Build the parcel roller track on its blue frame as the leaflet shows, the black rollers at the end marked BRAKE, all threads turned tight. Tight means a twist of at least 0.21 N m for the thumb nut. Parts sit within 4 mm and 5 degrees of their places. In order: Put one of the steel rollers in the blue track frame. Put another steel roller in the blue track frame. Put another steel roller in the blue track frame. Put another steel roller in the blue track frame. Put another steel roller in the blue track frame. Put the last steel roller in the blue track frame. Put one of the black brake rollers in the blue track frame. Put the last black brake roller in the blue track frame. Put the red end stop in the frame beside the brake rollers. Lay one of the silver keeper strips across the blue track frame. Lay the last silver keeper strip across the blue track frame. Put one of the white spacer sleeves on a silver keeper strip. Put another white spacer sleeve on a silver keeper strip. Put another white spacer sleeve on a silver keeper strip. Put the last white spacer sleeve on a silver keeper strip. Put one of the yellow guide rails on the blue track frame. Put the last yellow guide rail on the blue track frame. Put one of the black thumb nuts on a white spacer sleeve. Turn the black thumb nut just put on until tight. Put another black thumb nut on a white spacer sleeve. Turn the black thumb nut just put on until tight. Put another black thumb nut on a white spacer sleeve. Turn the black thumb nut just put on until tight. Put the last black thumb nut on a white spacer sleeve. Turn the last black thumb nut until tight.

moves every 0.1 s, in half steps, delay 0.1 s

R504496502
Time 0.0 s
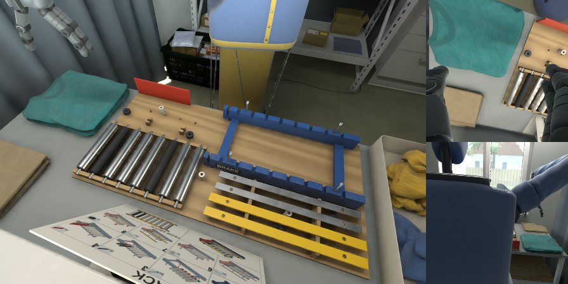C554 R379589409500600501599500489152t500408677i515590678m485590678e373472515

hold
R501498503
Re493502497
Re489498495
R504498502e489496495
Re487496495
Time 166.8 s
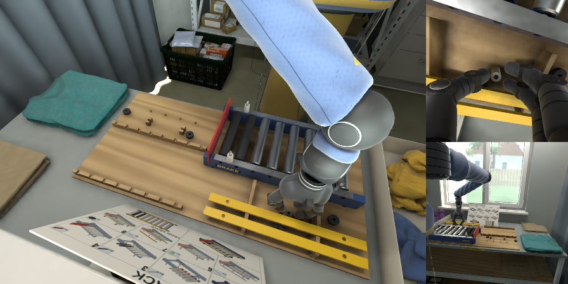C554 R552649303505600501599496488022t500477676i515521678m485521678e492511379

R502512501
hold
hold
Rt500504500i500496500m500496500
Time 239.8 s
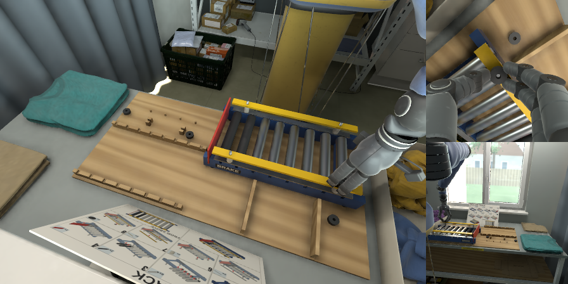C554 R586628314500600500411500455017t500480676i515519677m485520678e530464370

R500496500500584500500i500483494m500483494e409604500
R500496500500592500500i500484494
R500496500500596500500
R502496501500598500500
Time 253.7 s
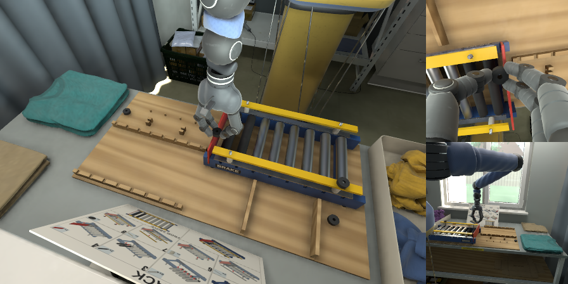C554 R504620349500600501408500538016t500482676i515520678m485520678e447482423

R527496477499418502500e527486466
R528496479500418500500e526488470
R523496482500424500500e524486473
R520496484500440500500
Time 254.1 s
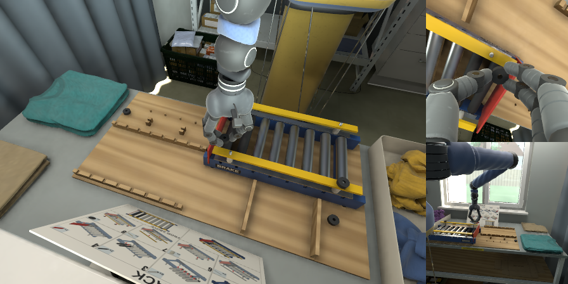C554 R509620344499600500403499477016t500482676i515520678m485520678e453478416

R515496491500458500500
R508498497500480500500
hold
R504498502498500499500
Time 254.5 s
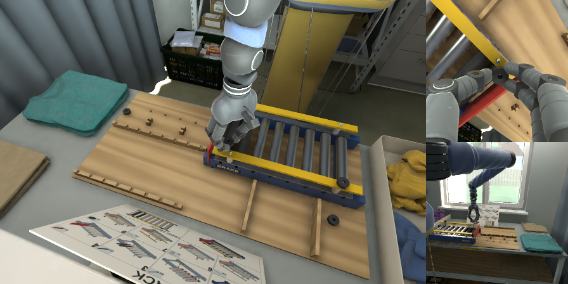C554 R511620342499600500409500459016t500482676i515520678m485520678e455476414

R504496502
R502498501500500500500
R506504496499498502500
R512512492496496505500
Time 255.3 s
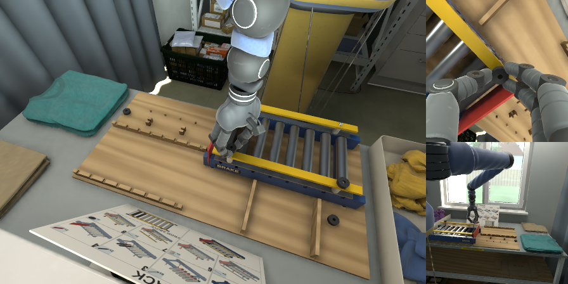C554 R513625339496600497410496456016t500482676i515520678m485520678e457479410

R501512503
R502512501
hold
hold
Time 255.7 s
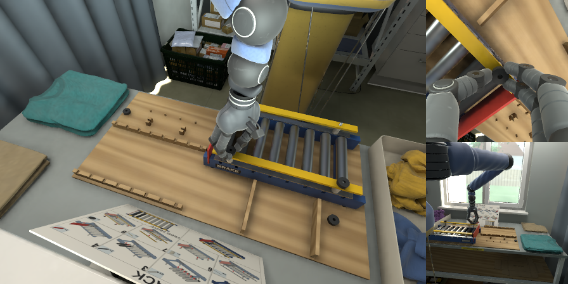C554 R513628339496600497410495456016t500482676i515520678m485520678e457480410

R504498502
hold
R504498502500504500500t500514495i500488496m500488496
R504498500500534500500t500505499i500496499m500496499
R503498497500568500500t500499500i500501500m500501500e500518496
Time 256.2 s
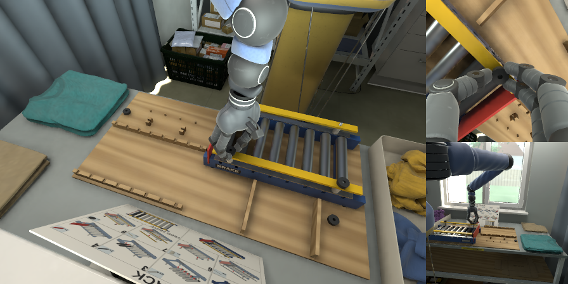C554 R513627339496600497406495466016t500482676i515521678m485521678e457481410

R504498495500588500500i500500499m500499500
R504498495500594500500i500499500m500499500
R502498496500596500500
R499498497500600500500t500501500m500497499e496530498
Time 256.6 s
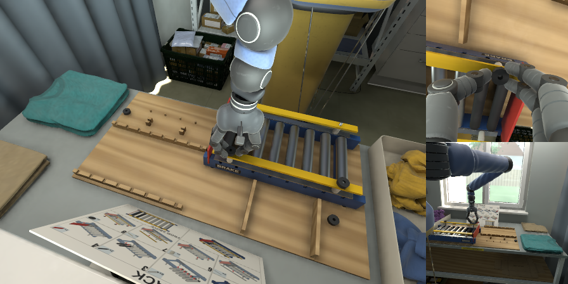C554 R513627338495600501406495535020t500480676i515521678m485524679e457487409

R498498499500600500500t500502500m500496499
R500498500500600500500
R500498500500600500500t500503499m500496499e491530507
R498498499500600500500m500495499
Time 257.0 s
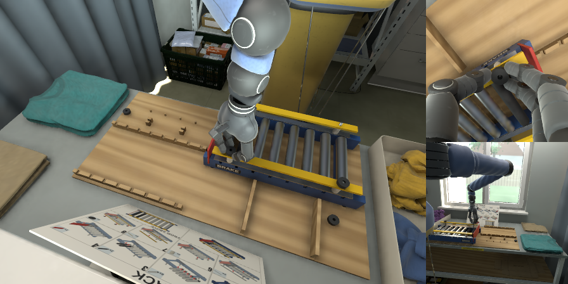C554 R512627338497600504458495590019t500480677i515521678m485523679e455493410

R497498501500600500500i500499499
R497498501500600500500m500495498e486530513
R499498502500598500500m500495498
R499498502500596500500t500503498m500494498
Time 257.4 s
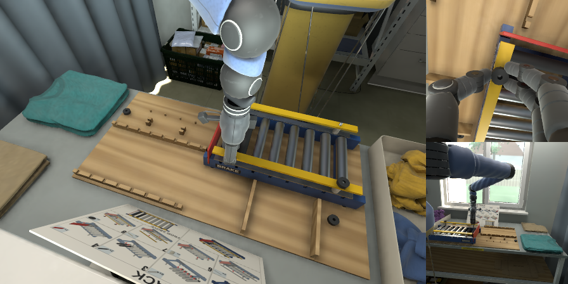C554 R511628338501600505532495594019t500481676i515521678m485522678e452499413

R498498504500596500500t500504498e484526517
R498496504500596500500
R500496504500596500500t500501500m500496499
R502496505500596500500t500502499i500497499
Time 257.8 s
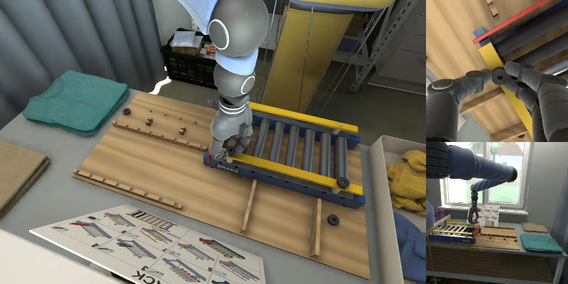C554 R511628338504600504588495548019t500480676i515521678m485522678e449505417

R501496507500596500500t500505498i500495498m500494498e486524518
R502498505500594500500i500496499
R502496505500592500500e487522521
R502496505500592500500t500506498i500496499
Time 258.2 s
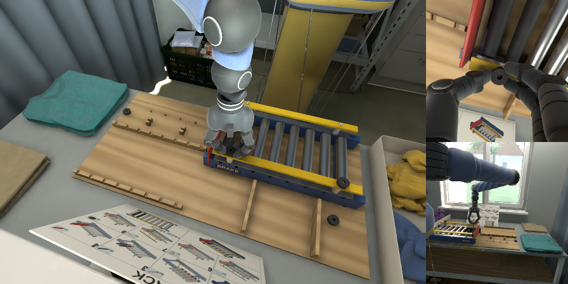C554 R511628339505600500597495477018t500481676i515521678m485522678e446509421

R504496506500592500500e492518514
R505496504500592500500
R505496504500590500500
R505496504500588500500t500505499e498518506
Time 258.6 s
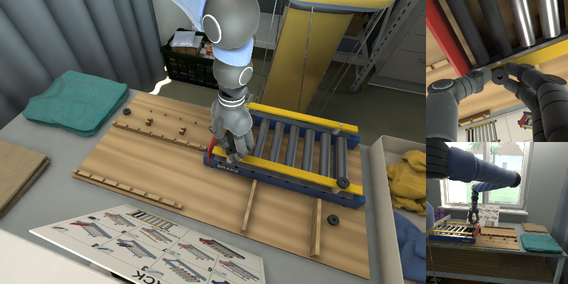C554 R511628340504600497559496420018t500481676i515520678m485522678e445513424

R507496503500588500500t500504499i500496499
R507496503500590500500e498512504
R507496503498588499500t500503499i500498499m500497499e501494498
R506496502500584500500t500501500i500499500m500499500e505472489
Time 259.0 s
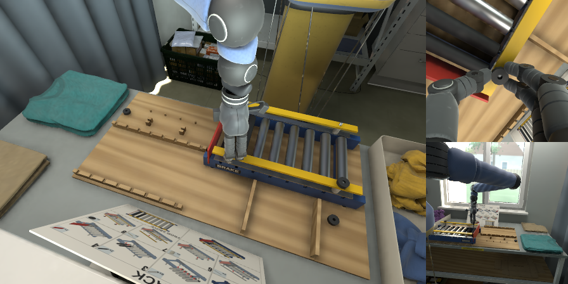C554 R512628340502600496503496400018t500481676i515521678m485522678e445515424

R506496502500570500500t500499500i500501500m500501500e510464482
R504496502500538500500t500497500i500502500m500502500
Rt500496500i500504500m500503500
Rt500496500i500504500m500503500
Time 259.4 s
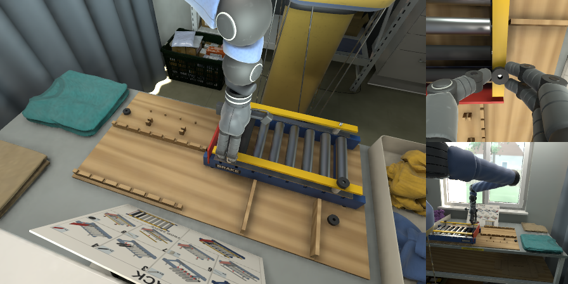C554 R512628340500600495463496407023t500478676i515523678m485525679e446510421

Ri500504500m500503500
Rm500500499
R503496499502486501500e506494492
R502494496508454501500t500498500i500499500m500499500
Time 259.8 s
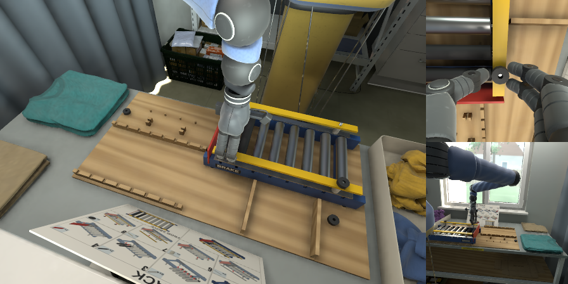C554 R512628340500600496467496406028t500475676i515527678m485526678e446509421

R500492494510426502500i500499500
R501496498506412502500t500498500e511482485
R500496500500410500500
R499494502500408500500e502480496
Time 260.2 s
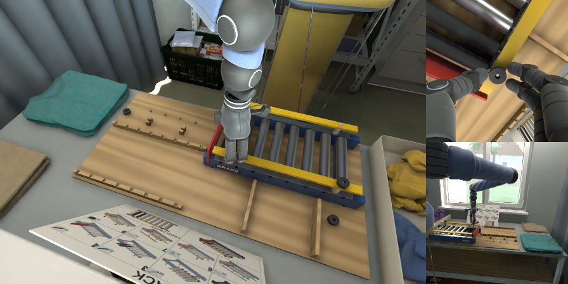C554 R512627339500600500529500404030t500473676i515526678m485526678e448505418

R499494502500408500500
R503496499500408500500
R502500501499408502500e505482493
R502498501499408502500
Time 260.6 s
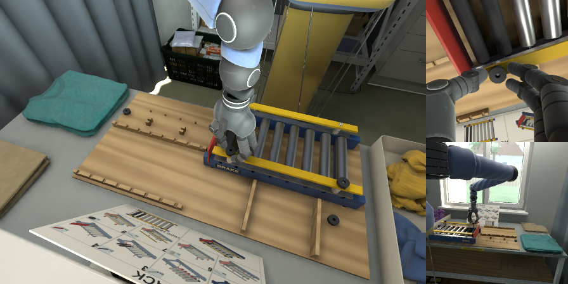C554 R511627339500600500585500447030t500473676i515526678m485526678e449500417

R503496499500406500500
R502496501500406500500e508482492
R502496501499406502500
R504496500499404502500
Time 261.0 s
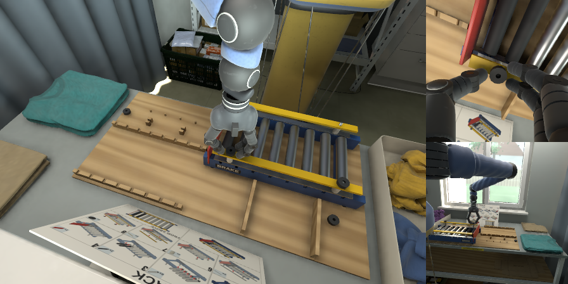C554 R511627339500600500600500508030t500473676i515526678m485526678e450496415

R503496499500404500500e508482492
R503496499500404500500
R502498501500404500500e511480489
R504498502500404500500
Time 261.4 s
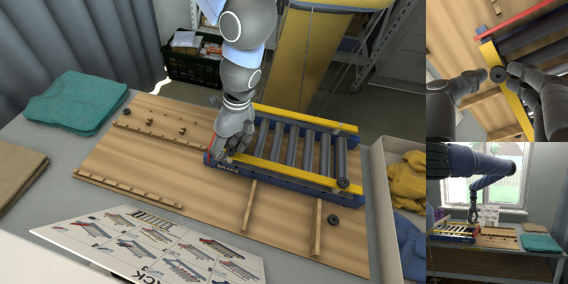C554 R511627338500600501561499580030t500473676i515526678m485526678e453490413

R506496500500404500500e510474491
R504496502499404502500
R504496502499404502500
R506498502500404500500e513476490
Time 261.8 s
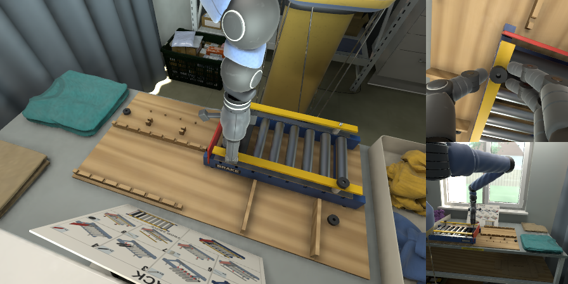C554 R512627338500600501491499600030t500473676i515526678m485526678e455484411

R504496502500404500500
R504496502500406500500
R503496503500406500500e512476492
R505498504500404500500
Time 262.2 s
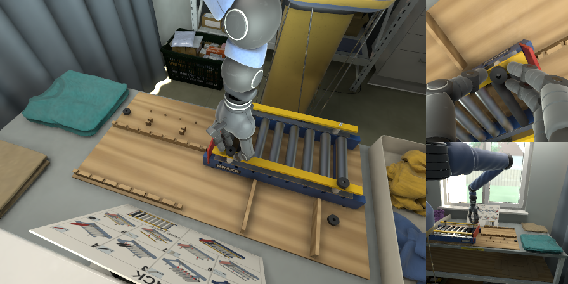C554 R512627338500600501426500567030t500473676i515526678m485526678e459478409

R506496502500404500500e518472488
R503496503500404500500
R501496503500404500500
R503498503500408500500e500500500
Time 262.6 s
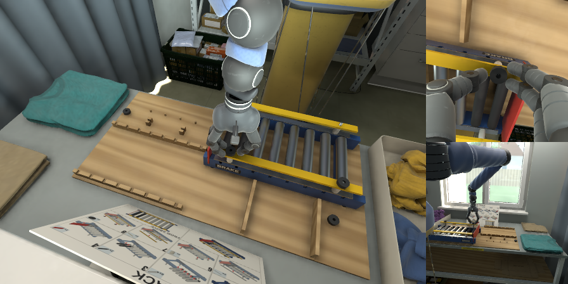C554 R512627339500600501400500499030t500473676i515526678m485526678e463471407

R503498503500414500500t500501500i500499500m500499500e474536515
R500498504500438500500t500505500i500495500m500495500e471546516
R499498502500474500500m500495500
Rt500504500i500495500m500495500
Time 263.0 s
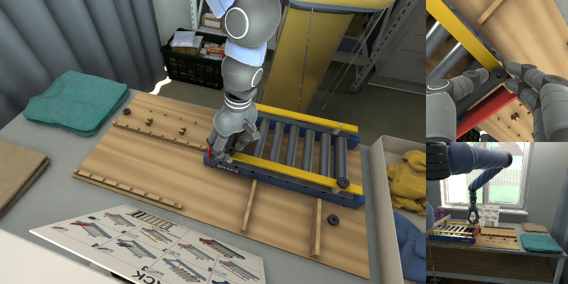C554 R512627339500600500410500456025t500476676i515523678m485524678e459476409

Rt500505499i500497499m500496499
R504496502t500510496i500494497m500493497
Ri500493497
R502496501500522500500t500509497i500493498m500493498
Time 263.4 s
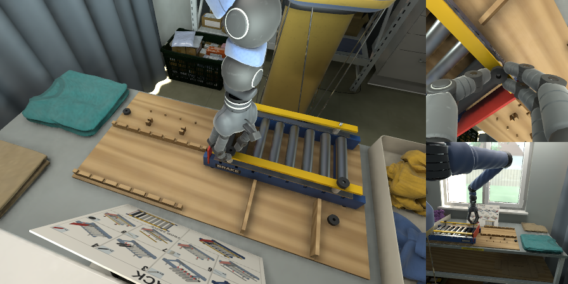C554 R512627339500600501410501455018t500479676i515520677m485520677e459477409

R502496501500556500500e474552515
R502496501500582500500t500509497m500493498
R502496501500592500500
R503496499499594502500t500508497i500495499m500495498
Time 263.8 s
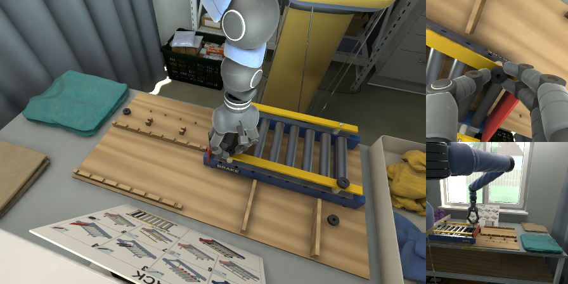C554 R512627339501600501400500510017t500479676i515519677m485519678e455486412

R503496499499596502500t500507498i500496499
R502496501500596500500t500506498m500496499
R502496501500596500500i500496499
R502496501500596500500t500505498i500497499m500496499e493522506
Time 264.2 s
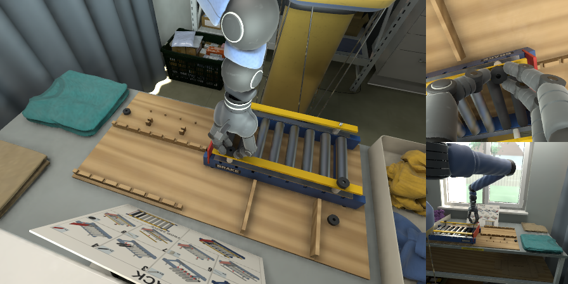C554 R512627338500600501433500574018t500479676i515519678m485520678e452493414

R502496501500594500500m500497499
R502496501500590500500t500504498i500498499e497512503
R501496503500588500500
R503496503500588500500e493516506
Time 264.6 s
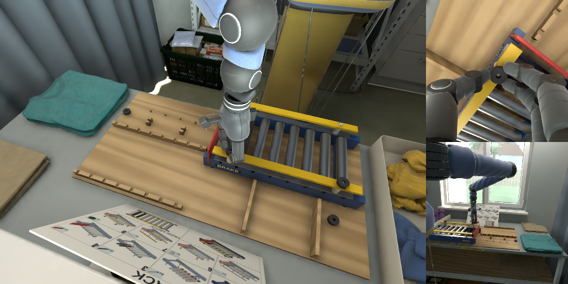C554 R512627338500600500497500600019t500478676i515520678m485520678e451495415

R502496501500592500500t500506498i500497499m500496499
R504496502500596500500t500508498i500496499m500495499
R504496502500596500500i500495499e493524506
R503496503500596500500
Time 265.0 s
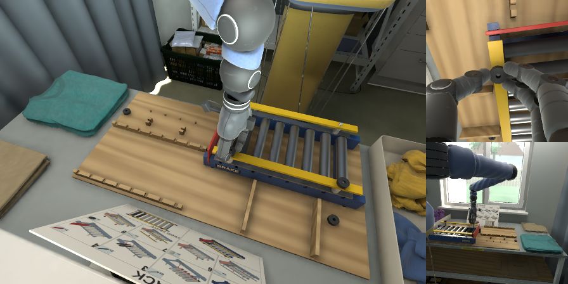C554 R511627338500600500565500576018t500479676i515519678m485519678e450500416

R503496503500596500500t500506498i500496499m500496499
R504496502500596500500t500505498i500498499m500497499
R504496502500594500500t500504498i500499499m500499499
R504496502500594500500t500503499
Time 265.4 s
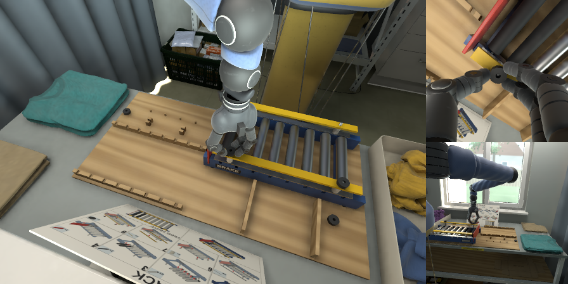C554 R511627339500600500599500513018t500478677i515519678m485519678e448506418

R504496502500594500500i500499500
R504496502500592500500t500505498i500498499m500498499e500508500
R506496502500592500500t500507498i500497499m500497499
R506496502500592500500
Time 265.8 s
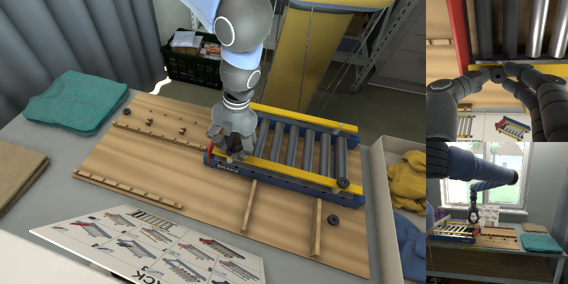C554 R511627339500600501583501444019t500478676i515519677m485519678e448509418

R504496500500592500500i500497499m500496499e498518504
R504496500498592499500
R506496500498592499500m500497499
R506496500500592500500t500506498e498518506
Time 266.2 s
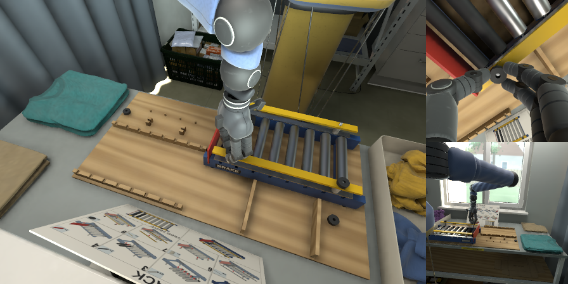C554 R512628339500600500527500404018t500478677i515519677m485519678e447513420

R504496500500590500500t500503499i500499500m500499500e501490498
R504496500500586500500t500499500i500499500m500499500e504458491
R504496500500564500500t500498500i500502500m500501500e506462492
R504494500500530500500t500497500i500503500m500503500
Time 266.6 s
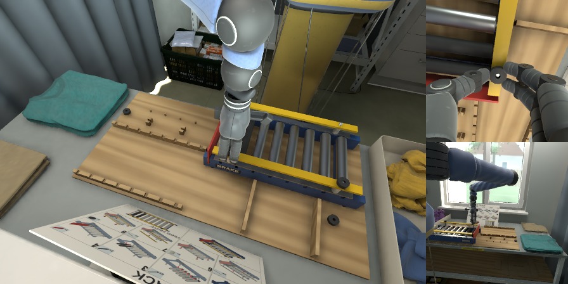C554 R512627339500600500466500406020t500476677i515519678m485520678e448508418

R504496502t500497500i500505500m500504500
Rt500497500m500504500
Rt500498500
Ri500502500m500502500
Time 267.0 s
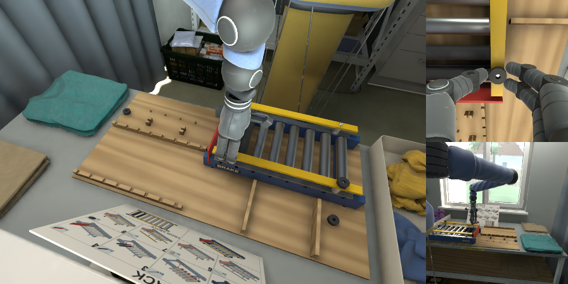C554 R512627339500600500463500407029t500473677i515524678m485524678e448507418

Rm500502500
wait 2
R501496503500464500500
R498496504500428500500e499486497
R499496502500414500500
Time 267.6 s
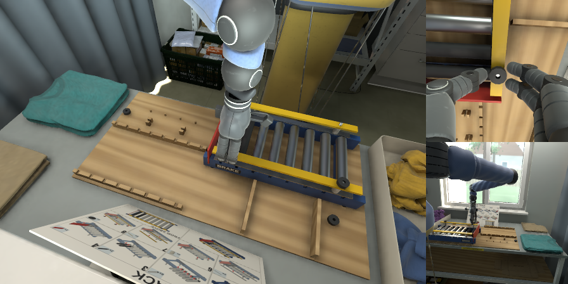C554 R512627339500600500474500403030t500473677i515525678m485526678e448507418

R501496503500410500500
R502494501500408500500e502480494
R502498501500408500500i500501500
R501498498499408502500
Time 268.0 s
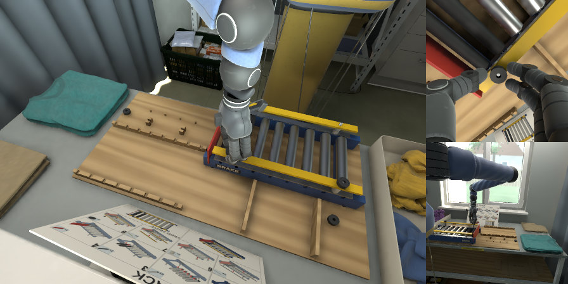C554 R512627339500600501549500413030t500473677i515525678m485526678e449501417

R499500502499406502500e504486495
R502494501500404500500
R502496501500404500500e504478495
R503496499500404500500
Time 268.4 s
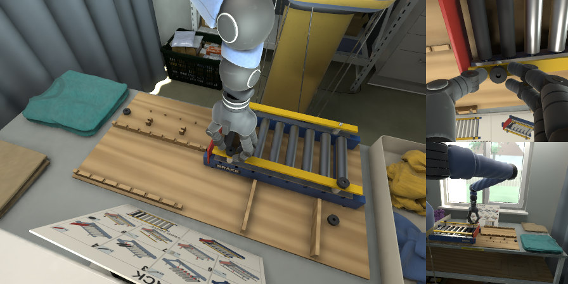C554 R511627339500600501591500460031t500473677i515526678m485526678e450498416

R504496500500404500500e508480491
R503498499499406502500
R503496499497406501500e507478494
R502498501500404500500
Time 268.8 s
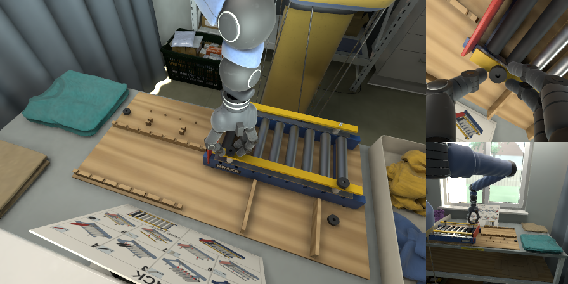C554 R511627339500600500592500540031t500473677i515526678m485526678e452491414

R502496501500404500500e510478491
R504498502500404500500
R504496500499404502500
R504496500499404502500e514476488
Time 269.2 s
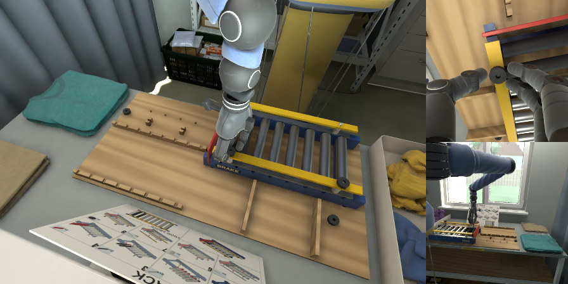C554 R511627338500600500540499592031t500473677i515526678m485526678e454486412

R506496502500404500500
R506496502500404500500e512472492
R504498502500404500500
R504496502500404500500
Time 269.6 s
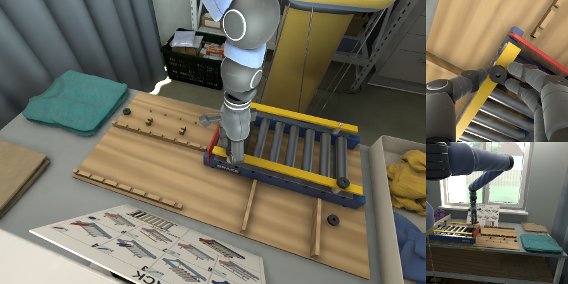C554 R512627338500600500476500597031t500473677i515526678m485526678e457481410

R505496504500404500500e515476489
R503496503500404500500
R503496503500406500500e518474488
R503498503498406499500
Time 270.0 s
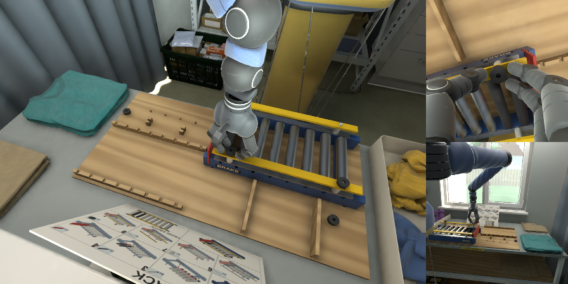C554 R512627339500600501416500555031t500473677i515526678m485526678e461474408

R503496503498404499500
R502498505499406502500e509490495
R501496503499412502500e487528505
R501498503500432500500t500506499i500496500m500495500e472546514
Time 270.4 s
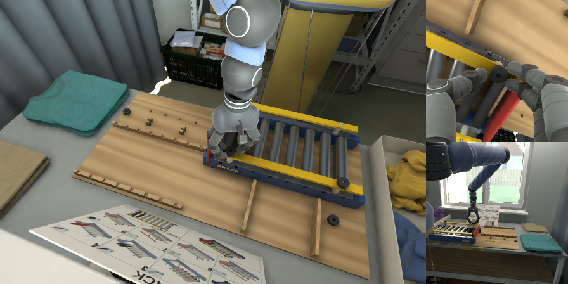C554 R512627339500600500403500477031t500473677i515526678m485526678e462471407

R499498502500468500500e481534509
R502496501500492500500t500505500i500496500
R504496500t500499500i500500501m500501500
Rt500506498i500497499m500496499
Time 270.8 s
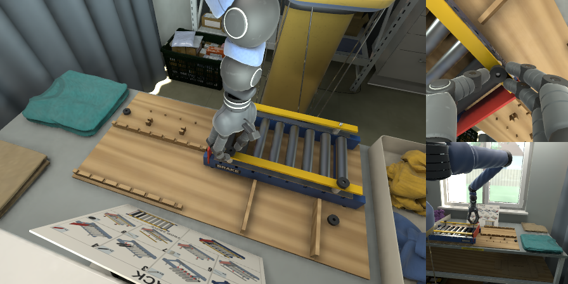C554 R512627339500600500411501455022t500477677i515522678m485521678e460475408

Rt500513495i500491497m500491497
R502496501500516500500t500517494i500487496m500487496e486528507
R502496501500550500500t500515494i500490496e474550515
R502496501500578500500t500513495i500492497
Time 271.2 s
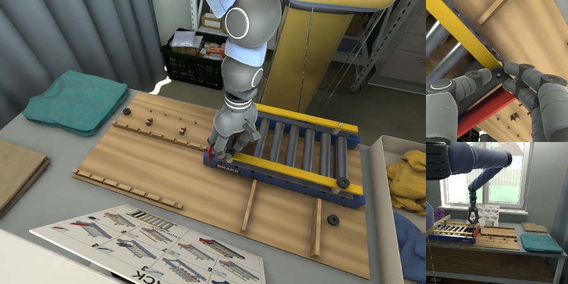C554 R512627339500600500406501465017t500480676i515519677m485519677e457480410

R502496501500590500500t500511496i500494498m500492497
R502496501500594500500i500495499m500493498
R502496501500596500500t500510497
R502496501500596500500t500509497i500496499m500494498e491530505
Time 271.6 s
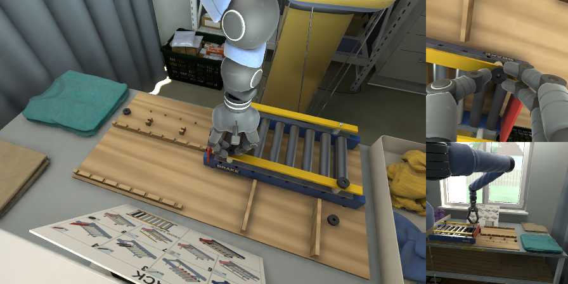C554 R512627339501600500403501524017t500480676i515519677m485519677e455485412

R501496503500596500500
R501496503500596500500t500508497i500496499m500495498
R501498503502596501500t500507497i500497499e494524504
R501496503502596501500t500506498i500498500m500496499
